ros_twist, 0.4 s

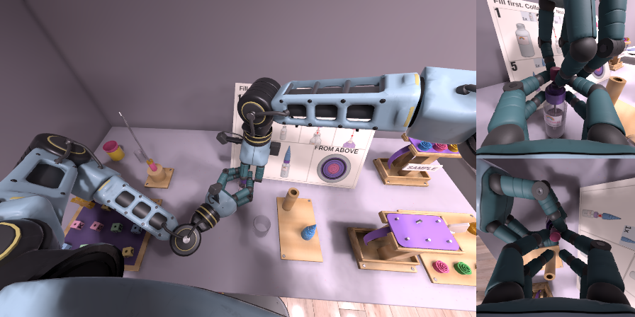R 408 67 136, -1 0 -100, 100 6 -1, 13, tips 19 -14 129, 19 15 130, -19 13 130, -19 -11 130. L 405 87 112, 92 -38 -1, -38 -92 0, 7, tips 18 11 129, 19 -12 130, -19 -21 130, -19 20 130. Base. Head 17 52. Camera 125 23 558, 59 18 -79, 29 -96 0

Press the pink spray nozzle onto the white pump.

right_twist: {linear: {x: 0.002, y: 0.000, z: 0.021}, angular: {x: 0.00, y: 0.00, z: 0.00}}
right_gripper: {position: 0.019}
right_thumb: {thumb_x: 0.000, thumb_y: 0.000, thumb_z: 0.000}
right_index: {index_x: 0.000, index_y: 0.003, index_z: -0.001}
right_middle: {middle_x: 0.000, middle_y: -0.002, middle_z: 0.000}
right_ring: {ring_x: 0.000, ring_y: 0.002, ring_z: 0.000}
left_twist: {linear: {x: 0.000, y: 0.000, z: 0.000}, angular: {x: 0.00, y: 0.00, z: 0.00}}
left_gripper: {position: 0.000}
left_thumb: {thumb_x: 0.000, thumb_y: 0.000, thumb_z: 0.000}
left_index: {index_x: 0.000, index_y: 0.000, index_z: 0.000}
left_middle: {middle_x: 0.000, middle_y: 0.000, middle_z: 0.000}
left_ring: {ring_x: 0.000, ring_y: 0.000, ring_z: 0.000}
cmd_vel: {linear: {x: 0.000, y: 0.000}, angular: {z: 0.000}}
head: {pan: 0.00, tilt: 0.00}
